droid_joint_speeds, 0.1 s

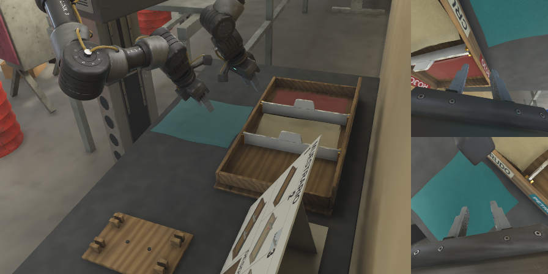R joints 62 25 -97 118 -53 -34 88, 370 -24 108, 10 46 -88, 98 -20 0, 42. L joints 89 -7 -134 105 -75 -8 101, 408 167 106, 10 46 -88, -98 20 -1, 42. Torso joints 881. Base. Camera 1124 -745 734, -59 56 -58, 72 69 -7

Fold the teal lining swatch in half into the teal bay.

[-0.06, 0.22, -0.06, -0.13, 0.16, 0.48, -0.95, 0.62, -0.29, -0.15, 0.16, -0.02, -0.13, 0.20, 0.87, 0.62, 0.019, 0.000, 0.000, 0.00]
